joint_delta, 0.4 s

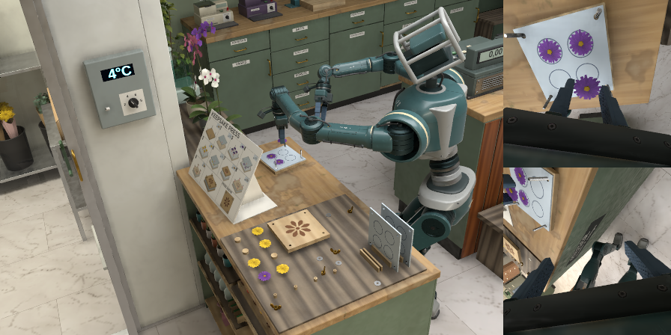R joints 92 34 -95 74 -55 74 -159, 526 -93 970, -16 55 -82, 19 -80 -57, 110. L joints 86 12 -79 51 -99 97 77, 602 110 953, -1 1 -100, 63 -78 -1, 39. Torso joints 374. Base. Camera -447 1700 2034, 52 -67 -54, -82 -57 -9

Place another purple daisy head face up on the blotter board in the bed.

L496503500504498495500497 B500500500
